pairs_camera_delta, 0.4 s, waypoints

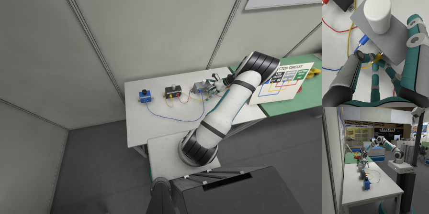R 404 -135 927, -55 33 77, 84 23 49, 9, tips 0 -13 145, 100 -34 138, 7 10 145, -7 10 145, -89 -29 145. Base. Camera 776, 0 -51 -86

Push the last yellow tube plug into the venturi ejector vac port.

position x=+0 y=+2 z=+2 rotation rx=+0.4 ry=+0.2 rz=+0.4 grip=-5 thumb thumb_x=+0 thumb_y=-1 thumb_z=+0 index index_x=+0 index_y=-1 index_z=+0 middle middle_x=-1 middle_y=+0 middle_z=+0 ring ring_x=-1 ring_y=+0 ring_z=+0 little little_x=+0 little_y=+0 little_z=+0 | base forward=+0 left=+0 turn_left=+0.0
